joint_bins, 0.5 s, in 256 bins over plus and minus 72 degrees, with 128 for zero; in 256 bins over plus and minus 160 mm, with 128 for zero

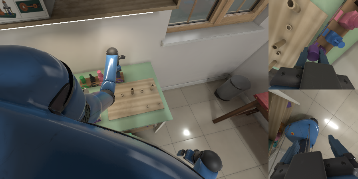R joints 7 -33 136 0 -103 -2, 230 -235 131, 0 0 -100, -8 -100 0, 94. L joints 28 26 76 0 -102 127, 527 454 140, 0 -1 -100, 41 91 -1, 35. Torso joints 731. Base. Head 30 59. Camera 88 34 891, 44 26 -86, 50 -87 0

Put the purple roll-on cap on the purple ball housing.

128 128 128 128 128 128 255 128 145 99 128 139 162 74 128 128 128 128 128 128
